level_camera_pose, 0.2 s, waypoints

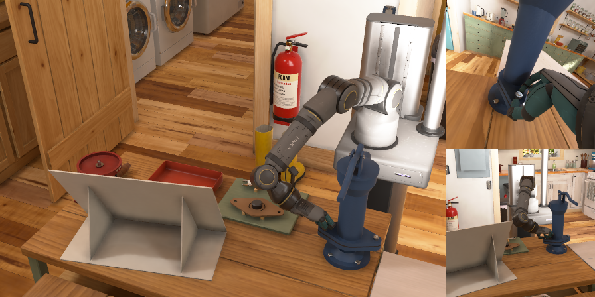R 250 960 1137, 46 86 20, 64 -16 -75, 11, tips 16 21 89, 15 52 91, 6 36 54. Base. Camera 1035, -1 53 85, 100 2 0
R562740534546586520564484425011t500500500i500500500m500500500 B500500500

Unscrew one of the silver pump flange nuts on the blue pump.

R562740535539592502520493402011t499500500m500501500
